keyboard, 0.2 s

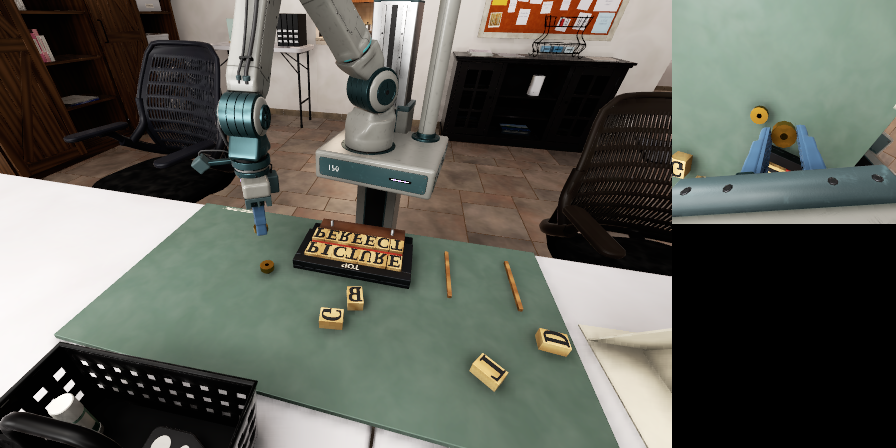R -155 367 521, -1 100 0, -32 0 95, 29. Base. Camera 476, 1 57 82, 100 -1 0

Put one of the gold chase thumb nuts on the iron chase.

> d48 f1 w31 q16 x29
